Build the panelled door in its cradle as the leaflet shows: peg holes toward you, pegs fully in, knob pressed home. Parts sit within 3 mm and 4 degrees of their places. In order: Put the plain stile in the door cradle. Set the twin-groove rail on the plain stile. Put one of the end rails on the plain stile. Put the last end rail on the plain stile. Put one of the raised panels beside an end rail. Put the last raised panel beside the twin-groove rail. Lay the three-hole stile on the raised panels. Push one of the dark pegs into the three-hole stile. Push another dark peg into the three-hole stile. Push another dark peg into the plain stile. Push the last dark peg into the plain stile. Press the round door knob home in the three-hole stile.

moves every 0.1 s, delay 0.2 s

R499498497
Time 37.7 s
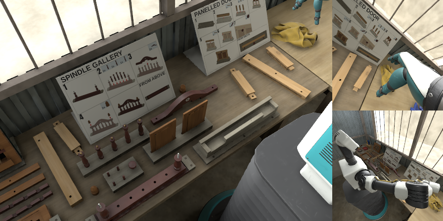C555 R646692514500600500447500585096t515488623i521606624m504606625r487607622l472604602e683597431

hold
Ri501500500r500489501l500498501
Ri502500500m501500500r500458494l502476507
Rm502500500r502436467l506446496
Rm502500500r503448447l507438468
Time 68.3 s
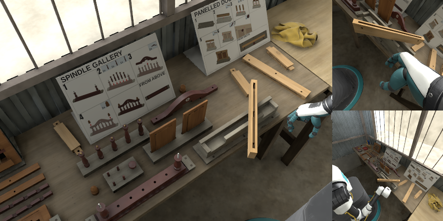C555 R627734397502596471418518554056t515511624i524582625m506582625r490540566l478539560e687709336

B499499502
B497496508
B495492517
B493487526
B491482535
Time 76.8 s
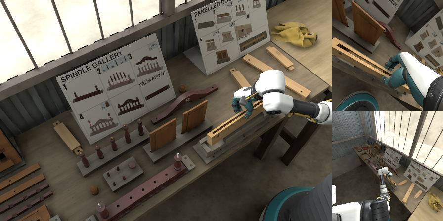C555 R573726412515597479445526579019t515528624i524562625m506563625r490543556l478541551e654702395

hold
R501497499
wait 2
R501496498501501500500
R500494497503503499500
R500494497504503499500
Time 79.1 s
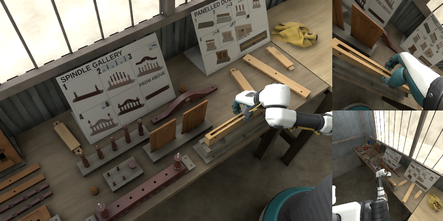C555 R572729411504600495446506584019t515528624i524562625m506563625r490543556l478541551e659705386

R506500497505501504500
R506500500
R503502500502500500500
R501504500
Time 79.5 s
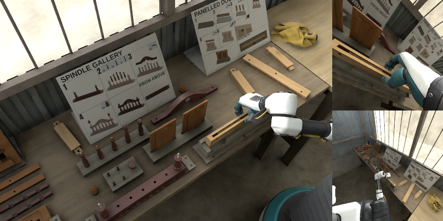C555 R574729411498600502447497585019t515528624i524562625m506563625r490543556l478541551e664707383

R500505499501500499500
R501498499500500500500
R501497499500500499500
R501498499
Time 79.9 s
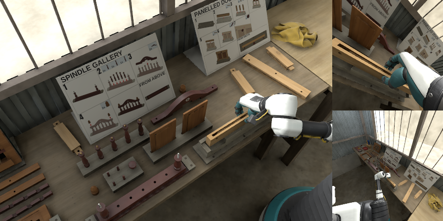C555 R574729411498600503447496584019t516528624i524562625m506563625r490543556l478541551e664707383

R501499499500500500500
hold
R501498499
hold
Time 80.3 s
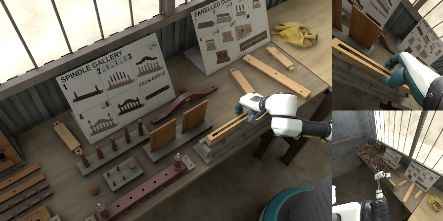C555 R574729411499600503446497584019t516528624i524562625m506563625r490543556l478541551e664707383

R501498499500500499500
R501497499
hold
hold
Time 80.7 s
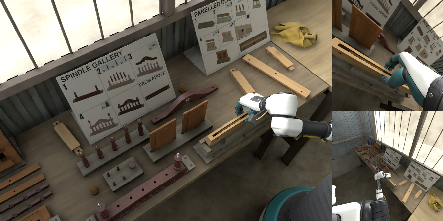C555 R574729411500600503446497584019t516528624i524562625m506563625r490543556l478541551e664707383

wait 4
R500499500501500500500
R500501502
R500502502501499500500
R501503502501499500500
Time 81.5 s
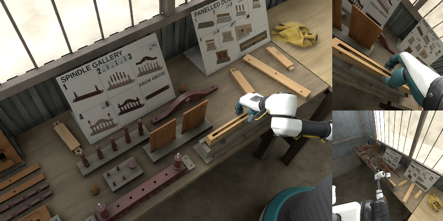C555 R574729411500600504446497584019t516528624i524562625m506563625r490543556l478541551e663707383

R501505501
R501507500
R500498499500500500500
R501497499
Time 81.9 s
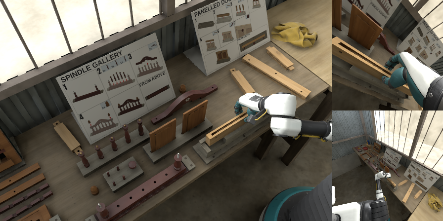C555 R573730412499600504446496584019t516529624i524562625m506563625r490543556l478541551e664707384

hold
hold
hold
hold
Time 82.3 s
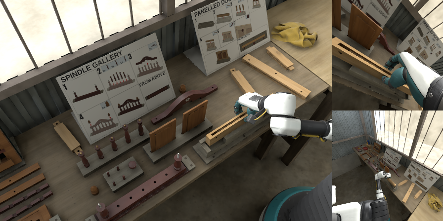C555 R573730412499600504446496584019t516528624i524562625m506563625r490543556l478541551e664707384

R502497499
R501495499498500498500
R500492500495500496500
R498489501491501493500
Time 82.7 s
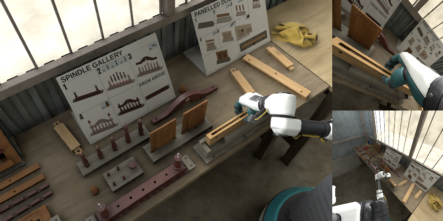C555 R574730412500600503446497584019t515528624i524562625m506563625r490543556l478541551e663707384

R498489502488501491500
R498491502488500491500
R499494502490500493500
R500496501494500496500
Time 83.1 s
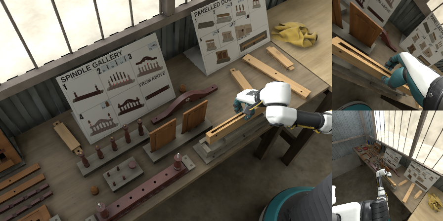C555 R573727412511599489447516583019t516528624i524562625m506563625r490543556l478541551e656704390

hold
hold
hold
hold
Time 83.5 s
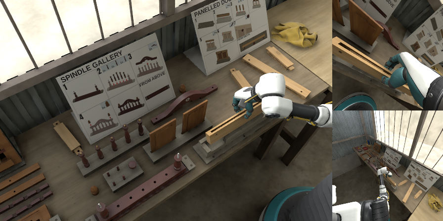C555 R573726413515597483448522582019t516528624i524562625m506563625r490543556l478541551e654702392

hold
R501498498503500501500
R501497496506499502500
R502498495508499503500
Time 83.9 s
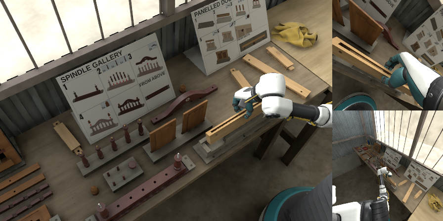C555 R573726413514598485448521583019t516528624i524562625m506563625r490543556l478541551e654703392

R502498495507499502500
R501500497505500501500
R500502498
R500503499
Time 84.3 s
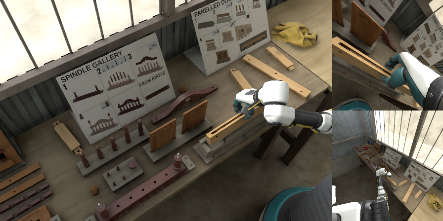C555 R573726411512599494446512583019t516528624i524562625m506563625r490543556l478541551e656704387

R500503499i498490497l500501500
R500501500
R499499502
R498497503
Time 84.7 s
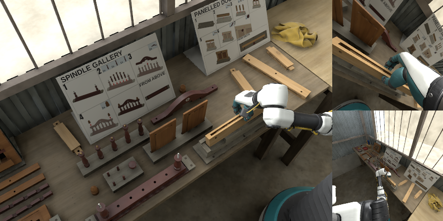C555 R573728411512599494446511584019t516528624i524562625m506563625r490543556l478542551e656704387

R498497503500500501500
R500499500503500503500
R503501497506500505500
R504501494507500505500
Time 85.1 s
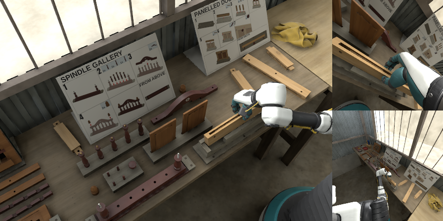C555 R571728413510599496446509584019t516528624i524562625m506563625r490543556l478542551e656704388

R504500495507500505500
R503499496506500505500
R504500496506500505500
R505501495506500506500
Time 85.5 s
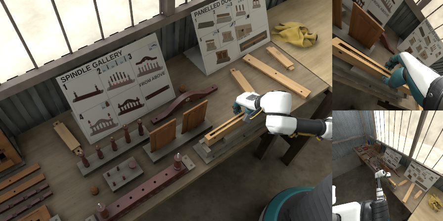C555 R572729412503600505446498584019t516528624i524562625m506563625r490543556l478542551e661706383

R506502495507500506500
R506501497505500504500
R506502499503500502500
R504504500502500500500
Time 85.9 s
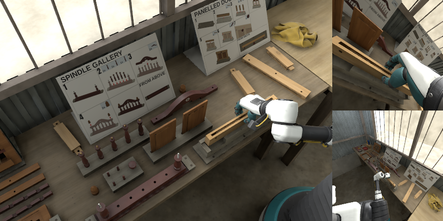C555 R574730411496599513447486583019t516528624i524562625m506563625r490543556l478542551e666708379

R503506500
R500498499500500500500
R502498499500500499500t500515496
hold
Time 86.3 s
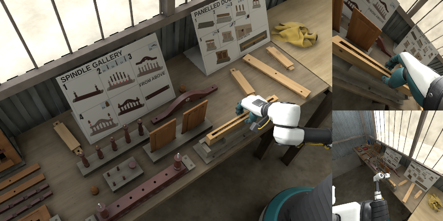C555 R574730411495599515447484583019t516528624i524562625m506563625r490543556l478542551e667708379

hold
hold
R501499499
hold
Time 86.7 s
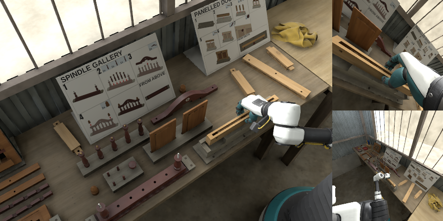C555 R574730411495599515447485583019t516528624i524562625m506563625r490543556l478542551e667708379

R501497500499500498500
R501493500496500496500
R499489501492500494500
R497487502488500492500
R496489502488500490500
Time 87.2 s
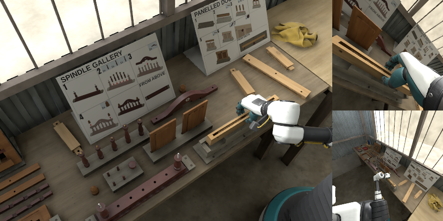C555 R575729411499599511446490584019t515528624i524561625m506562625r490543556l478542551e664707381

R497491501489500491500
R499494500493500495500
R500496500497500498500t502517495i498491497
hold
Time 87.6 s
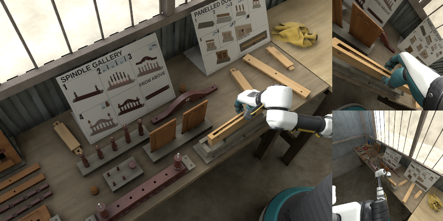C555 R573726411511599496446510584019t515528624i524561625m506562625r490543556l478542551e656704387

hold
hold
hold
R500499501499500500500
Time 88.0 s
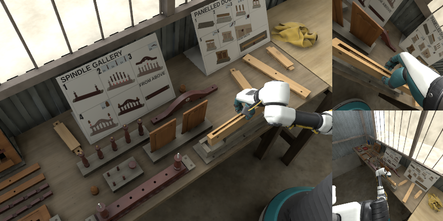C555 R573725411512599494446512583019t515528624i523561625m506562625r490543556l478542551e655704387

R500500502498501501500
R500500502497501501500
R500501501497501501500
R499502500
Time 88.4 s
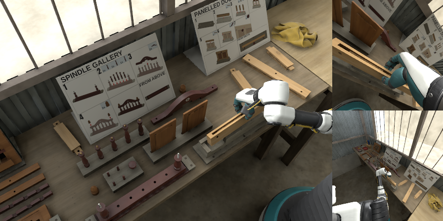C555 R573726412512599492447513584019t515528624i523561625m506562625r490543556l478542551e655704389

R500503499499500500500
R500503499
R500502499
R499501501
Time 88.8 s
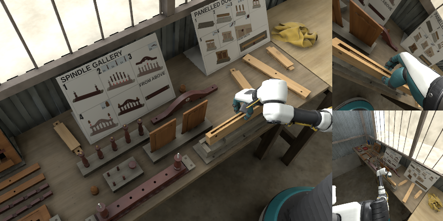C555 R573728412512599489447515584019t515528624i523561625m506562625r490543556l478542551e656704389

R498499502
R498498503
R499498502501500501500
R501499500503500503500
